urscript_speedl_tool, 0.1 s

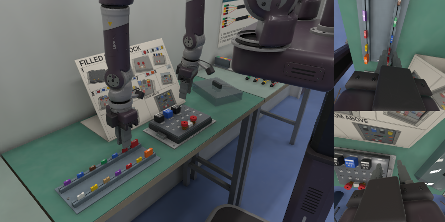R 77 463 971, -10 99 9, 41 -5 91, 44. L -132 496 678, 0 100 0, -72 0 70, 16. Base. Camera 554, 0 49 87, 100 -1 0

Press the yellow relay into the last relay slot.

speedl(in_tool([-0.021, 0.240, 0.016, 0.23, -0.37, -1.10]), a=5) # right
rq_move(136) # right
speedl(in_tool([0.000, 0.000, 0.000, 0.00, 0.00, 0.00]), a=5) # left
rq_move(210) # left
set_base([0.000, 0.000, 0.00])
